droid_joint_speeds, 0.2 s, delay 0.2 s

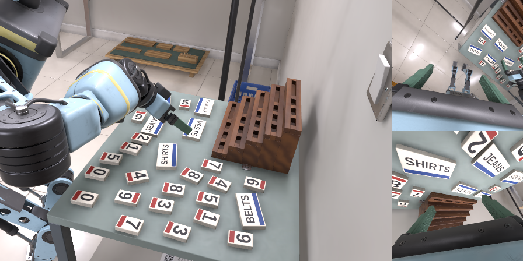R joints 148 65 -114 137 58 -55 62, 498 -210 94, 64 27 -72, -39 92 1, 110. L joints 167 24 -94 73 -53 115 -125, 474 154 384, 0 0 -100, 0 -100 0, 110. Torso joints 331. Base. Camera 356 -959 594, 22 79 -58, 97 -21 8

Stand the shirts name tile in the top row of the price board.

[-0.02, -0.14, 0.03, -0.13, 0.52, -0.61, 0.68, 0.00, 0.00, -0.01, 0.00, 0.00, 0.00, 0.00, 0.01, 0.00, 0.000, 0.000, 0.000, 0.00]
